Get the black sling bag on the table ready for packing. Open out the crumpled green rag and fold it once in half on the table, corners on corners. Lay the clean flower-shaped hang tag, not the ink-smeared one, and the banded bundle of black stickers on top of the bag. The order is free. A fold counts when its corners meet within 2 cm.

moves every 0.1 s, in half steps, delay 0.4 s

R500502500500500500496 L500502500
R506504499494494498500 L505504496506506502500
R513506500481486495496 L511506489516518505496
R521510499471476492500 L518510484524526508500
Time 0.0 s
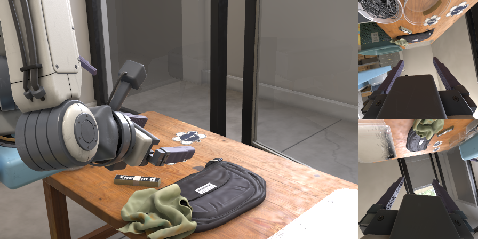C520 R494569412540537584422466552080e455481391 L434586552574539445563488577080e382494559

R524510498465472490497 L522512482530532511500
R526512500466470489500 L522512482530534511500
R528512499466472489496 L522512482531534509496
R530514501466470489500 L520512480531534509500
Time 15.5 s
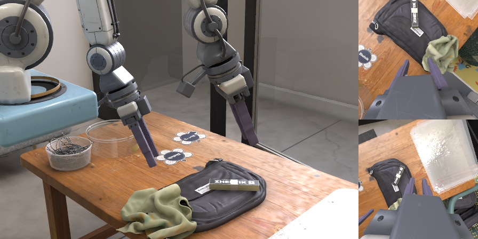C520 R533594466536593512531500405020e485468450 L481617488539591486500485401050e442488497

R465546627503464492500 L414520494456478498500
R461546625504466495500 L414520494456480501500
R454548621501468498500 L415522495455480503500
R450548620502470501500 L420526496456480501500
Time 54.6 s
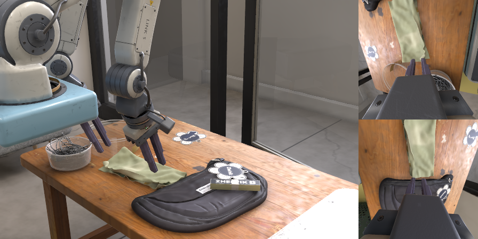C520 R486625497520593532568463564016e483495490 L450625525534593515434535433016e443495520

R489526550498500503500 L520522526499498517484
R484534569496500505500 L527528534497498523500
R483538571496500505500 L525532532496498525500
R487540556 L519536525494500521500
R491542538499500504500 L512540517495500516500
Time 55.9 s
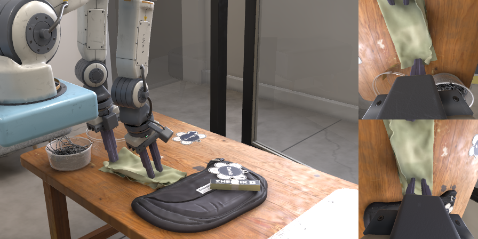C520 R483637512517594530569467564016e476505500 L454637531513599510429516431000e445502525

L475504480496500505500
L476504482
L484506488
L491506493499500502500
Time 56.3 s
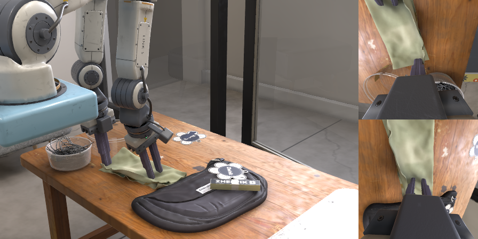C520 R483637512517594530569467564016e476506500 L449638527510599507429512431000e445502524

hold
R501498498 L498500499500500500500
R506480492498500499500 L500484500502500494500
R512456484 L503464500506500489500
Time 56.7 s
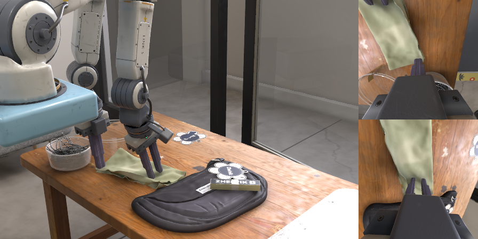C520 R483637512517594530569467564016e476506500 L446638525508599506429510431000e446503523

R520426478498502496500 L504442501509500482500
R522414472 L506430499509500479500
R517432478 L503444500508500483500
hold
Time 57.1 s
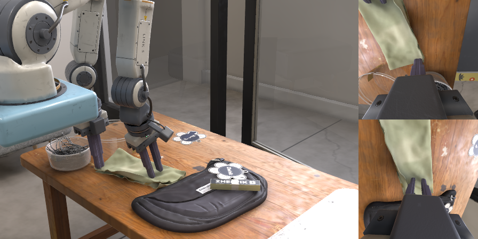C520 R483634511517594529569467565016e476502499 L446636525511599507429513431000e445501522

R504490495
hold
hold
hold
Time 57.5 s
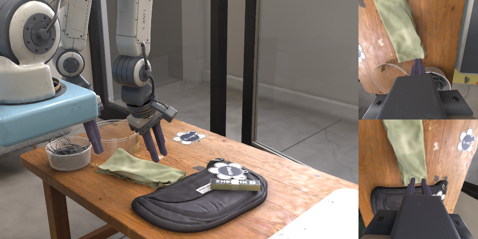C520 R486623507519594529569467564016e476490492 L447626525520597512430523432000e442492520

hold
hold
R502502501
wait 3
R515480481499510502509 L504530508
R529458462498520503518 L507556513500500503500
R543442448496530505500 L506566512
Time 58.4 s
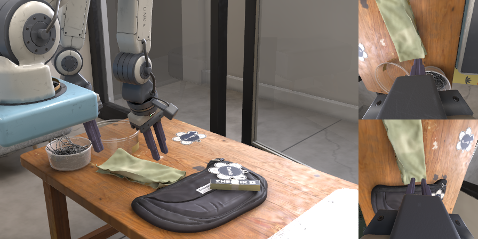C520 R487622507519594528569467564016e476490491 L447626525520597512431523432000e442492520

R545440442496532505506 L499556504
R551444438499534504500 L491536495500500503500
R553450435499536504500 L484522488
R558460431500540503500 L481512482
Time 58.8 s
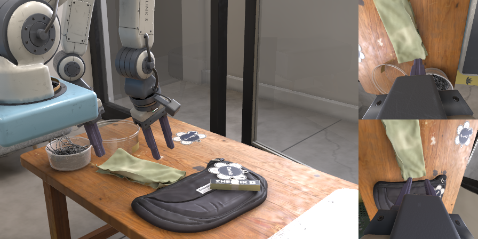C520 R491617503520595526575468558034e478484486 L448633526519597512430522432000e444499522

R561468428500542503504 L479508481499500502500
R562476427502544501500 L485508486
R563480425503544502500 L491510493
R566482425503544502500
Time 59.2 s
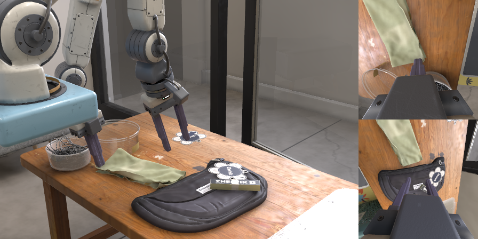C520 R499607492522595521586471541040e480475473 L446637525518598512430521432000e447504521

R566482425503544502504 L498504499
R566482425503544500500 L503486500
R565482423503544500500 L507464501
R565484423503544500500 L512436504501500498500
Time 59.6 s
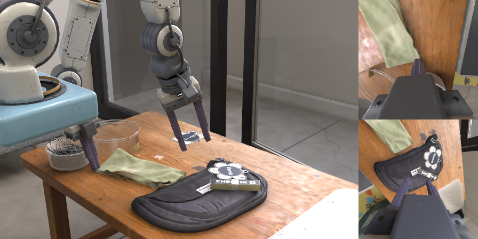C520 R510603480525595517594472518044e483471463 L443638523518598512430521432000e447506520

R562484429504542501500 L514420505
R542490449502530501500 L511436506501500498500
R524494473 L506464502
hold
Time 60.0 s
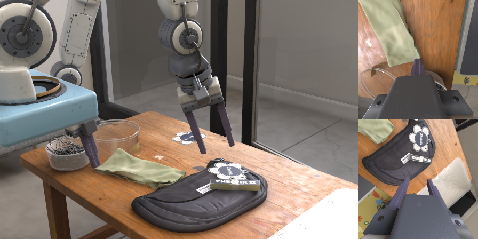C520 R521600467529595512596472492048e486469453 L444633523518598512430521432000e445500520

hold
hold
hold
L506468512498490493514
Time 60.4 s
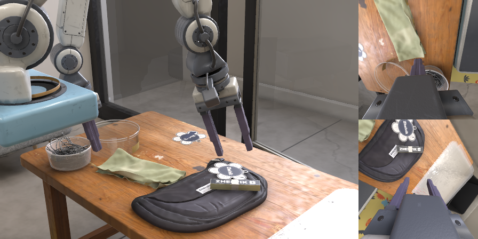C520 R526598461529595509594473480048e487469449 L446625524519597512430522432000e441491518

L509434525494480485527
L504412541492470481500
L494414554494464482506
L478430571494458488500
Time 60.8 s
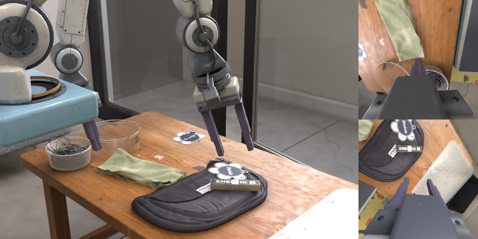C520 R526598461529595509594473480048e487469449 L446624524519597512431522431003e440490519

L464448586496454492506
L451464596498452496500
L445472599498452499505
L444474601498452499500
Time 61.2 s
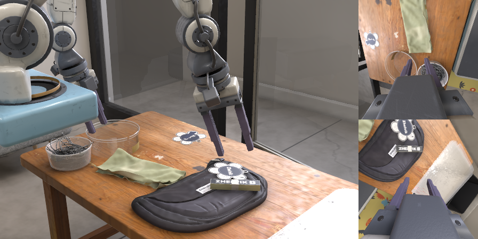C520 R526598461529595509594473480048e487469449 L446609533527596513448525418033e427476524

L443474603498452499506
L443474603500452497500
L445476597500454497500
L462484569500468500500
